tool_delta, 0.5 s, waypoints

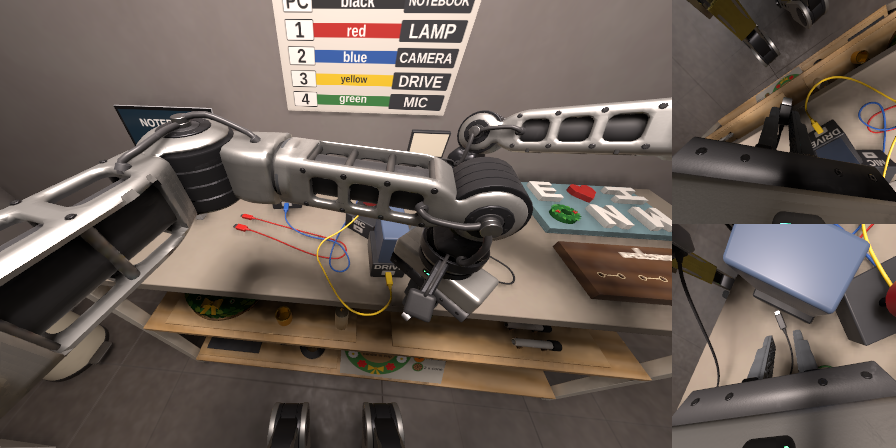R 180 354 314, -27 94 -20, -59 0 80, 26. L 126 341 154, -4 100 -3, -62 0 79, 15. Base. Head 0 46. Camera 422, 0 72 70, 100 0 0

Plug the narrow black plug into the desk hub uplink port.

R497493499500500502500 L498497500500500502485 B500500502 E499500
